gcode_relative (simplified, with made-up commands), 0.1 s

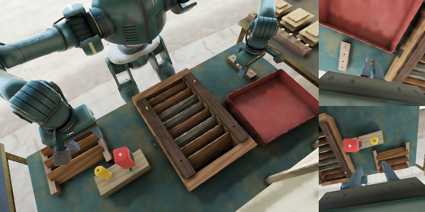R 445 -354 276, 0 0 -100, -1 -100 0, 56. L 441 261 134, 0 0 -100, 9 -100 0, 8. Base. Camera 708 -236 743, -46 19 -87, 51 86 -8

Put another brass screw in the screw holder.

T2 G91 G1 X-9.1 Y17.7 Z-10.0 A0.0 B0.0 C0.0 S0.0
